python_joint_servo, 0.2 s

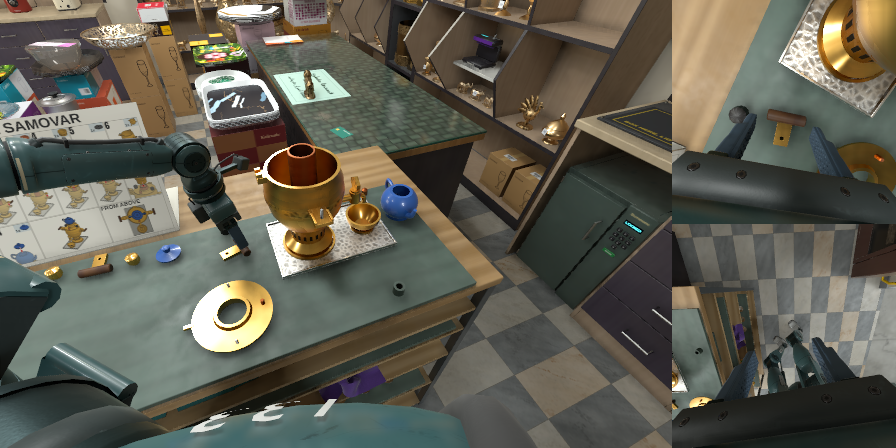R joints 135 70 -113 124 113 -98 88, 335 -288 311, -1 0 -100, -57 -82 0, 72. L joints 84 75 -104 96 87 -61 -8, 448 421 67, 15 -7 -99, -49 -87 -1, 71. Torso joints 482. Base. Head 23 44. Camera 105 32 544, 66 28 -70, 39 -92 0
right.servo_j([2.356, 1.218, -1.972, 2.167, 1.980, -1.714, 1.527])
right.gripper.move(0.072)
left.servo_j([1.466, 1.314, -1.813, 1.683, 1.515, -1.061, -0.138])
left.gripper.move(0.071)
torso.move(0.482)
base.move(0.000, 0.000, 0.000)
head.move(0.406, 0.769)

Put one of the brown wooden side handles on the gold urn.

left.servo_j([1.467, 1.313, -1.811, 1.680, 1.517, -1.063, -0.140])
